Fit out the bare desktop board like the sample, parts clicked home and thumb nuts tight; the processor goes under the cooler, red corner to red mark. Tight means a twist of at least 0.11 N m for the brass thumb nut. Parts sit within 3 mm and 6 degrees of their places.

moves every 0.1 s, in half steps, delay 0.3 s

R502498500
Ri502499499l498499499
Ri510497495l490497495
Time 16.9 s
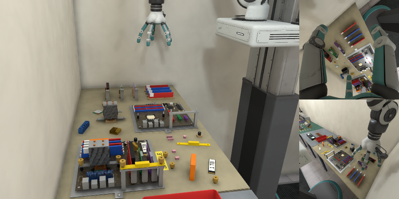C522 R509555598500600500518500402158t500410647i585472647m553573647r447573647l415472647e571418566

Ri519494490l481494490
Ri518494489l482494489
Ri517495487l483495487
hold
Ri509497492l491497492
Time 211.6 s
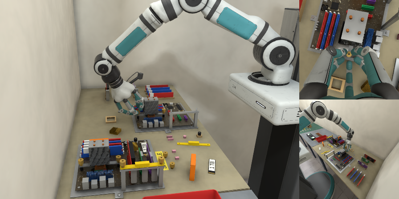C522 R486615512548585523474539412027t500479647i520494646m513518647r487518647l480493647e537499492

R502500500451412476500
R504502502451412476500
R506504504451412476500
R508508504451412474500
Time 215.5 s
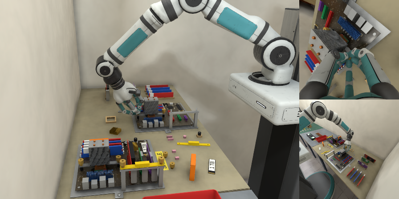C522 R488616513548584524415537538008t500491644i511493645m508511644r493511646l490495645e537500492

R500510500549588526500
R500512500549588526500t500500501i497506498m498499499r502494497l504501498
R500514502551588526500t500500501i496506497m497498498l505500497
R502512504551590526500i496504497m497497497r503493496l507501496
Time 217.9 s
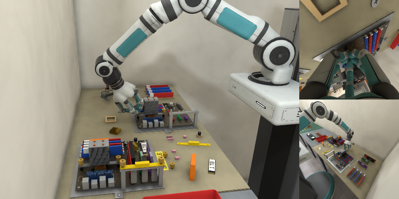C522 R487616512547585524580447527008t500490645i511496644m508510643r496512645l489497645e537500492

hold
Rr503490495
hold
R502502502t500502498i497502498m498498498r502495497l505501497
R506506502t500499500i501501500m499500500r500500499l499500500
R506508502498500500500t500499500i502501500m500501500r499501500
Rt500499500i502501500m500501500l499500500
R506508502t500499500i501500500m501501500r499501500
Rt500498500i501500500m501502501r498502501l499499500
Rt500495500i504498500m503505501r495505501l495498500
Rt500491501i505498501m503507502r492507503l492497501
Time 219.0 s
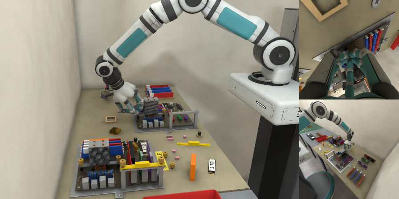C522 R487616512547585524580447528010t500488645i514496645m509510643r496512644l487496645e537500492

Ri505498501m503506502r490507504l494498501
Rt500496501i503499501r488508505
Ri502499501m500501502
Rr493505503
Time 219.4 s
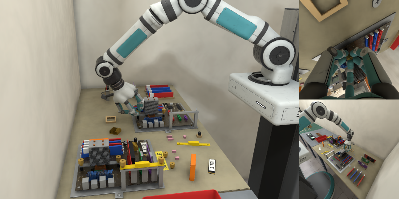C522 R488617513548585524580447528023t500480646i518494645m512516645r491516645l481494646e537500492

Ri501500501
hold
R502496500490480494500r496506502l499499500
R498488498469444485500r497506502
R496484496455420478500
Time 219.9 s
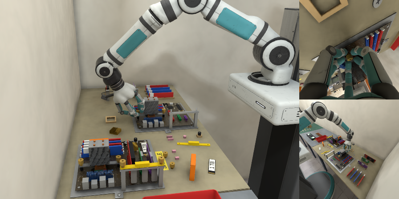C522 R487617513548585524580447528027t500479646i520493647m513517647r485516647l480494646e537500492

R498486498451414476500r499507502
R500492500451412476500r501506502
R500496500451412476500
R500498500451414476500r503499500
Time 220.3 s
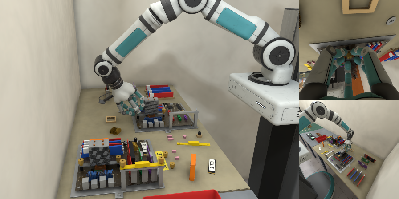C522 R486615512548585524545453576029t500479646i520493647m513517647r484519647l480493646e537500492

R502498500451414476500r503496499
R502498500451412476500r502495498
R502498500451412476500
R502498500451414476500
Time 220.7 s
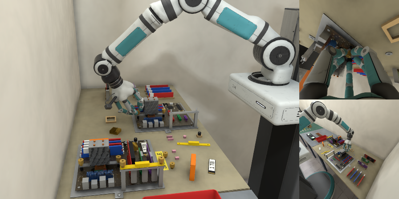C522 R486615512548585524478485596029t500479646i520493647m513517647r486521648l479493646e537499492

R502498500451414476500
R502500502451414476500
R504504502451414476500
R506508504451412476500
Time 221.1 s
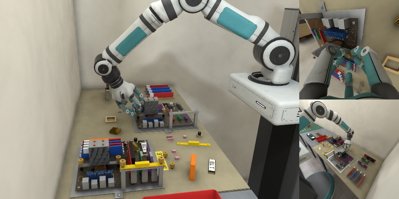C522 R486615512547585524424526560027t500479646i520493647m513517647r487518647l479493646e538499492

R510512506451412476500
R510510504463434481500t500503501i496501500m498497500r503497500l502501501
R504504502484468491500t500504501i495502500m497495500r504496500l504502501
Rt500505500i495502500m497495500r504496500l505502500
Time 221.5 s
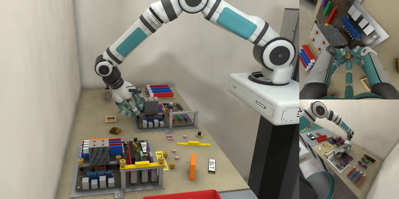C522 R487616512547585523415551488027t500479646i520493647m513517647r487518647l479493646e537500492

Ri494502500m496495500r503495500l506502500
Rt500501499i494502499m496495499r503495499l506502499
R502500500i496501499m499499499r503495499l506502499
Ri499500499r504495500l501500499
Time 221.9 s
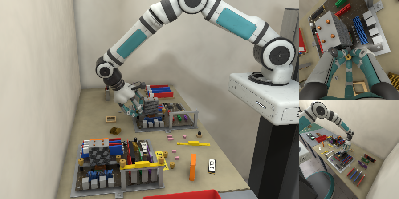C522 R488617513548585524420553472017t500482647i515495647m510513648r491513647l484495647e537500492

Rt500505497i493502496m495494496r503496497l507502496
Rt500511495i486505492m491488493r507491493l514504492
Rt500515492i479507487m488484488r511486487l520506487
Rt500512494i482506489m490486491r509487490l518505490
